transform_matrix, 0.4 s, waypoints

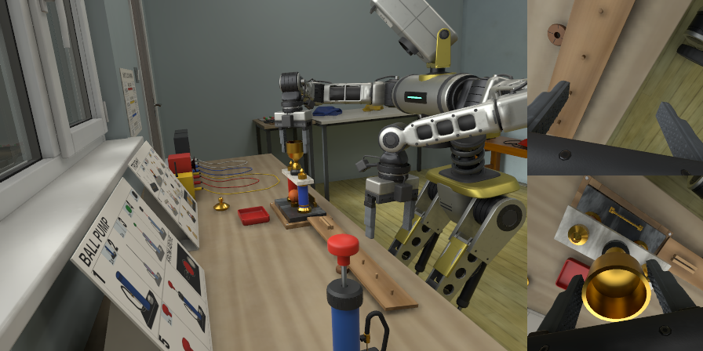R 459 -115 222, 0 1 -100, -71 70 1, 68. L 361 315 100, 7 -2 -100, -97 -23 -6, 97. Base. Camera 767 1084 463, -16 -95 -25, -98 18 -8
right matrix: -0.702 -0.712 -0.004 0.459 -0.712 0.702 0.006 -0.115 -0.001 0.007 -1.000 0.222; gripper: 0.068
left matrix: 0.229 -0.971 0.067 0.361 -0.973 -0.230 -0.018 0.315 0.033 -0.061 -0.998 0.100; gripper: 0.097
base: 0.000 0.000 0.000

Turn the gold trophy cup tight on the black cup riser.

right matrix: -0.702 -0.712 -0.004 0.459 -0.712 0.702 0.005 -0.115 -0.001 0.006 -1.000 0.222; gripper: 0.028
